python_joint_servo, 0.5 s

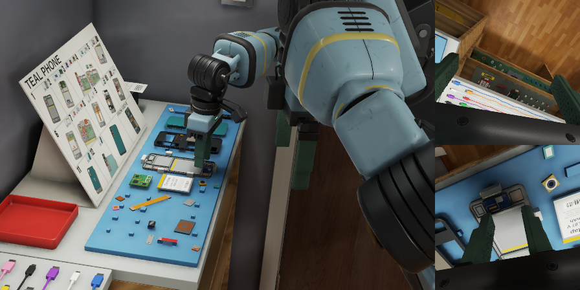R joints 135 80 -108 126 -90 86 -111, 391 -379 47, 1 0 -100, 40 92 0, 33. L joints 159 40 -81 115 -46 106 -96, 330 157 336, 0 0 -100, 0 100 0, 110. Torso joints 380. Base. Camera 538 923 744, -12 -88 -45, -99 10 7
right.servo_j([2.351, 1.399, -1.889, 2.199, -1.571, 1.503, -1.935])
right.gripper.move(0.033)
left.servo_j([2.773, 0.696, -1.415, 2.001, -0.807, 1.846, -1.681])
left.gripper.move(0.110)
torso.move(0.380)
base.move(0.000, 0.000, 0.000)

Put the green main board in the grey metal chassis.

right.servo_j([2.384, 1.156, -1.927, 1.972, -1.488, 1.455, -1.237])
right.gripper.move(0.048)
left.servo_j([2.779, 0.694, -1.412, 1.994, -0.803, 1.851, -1.681])
torso.move(0.377)
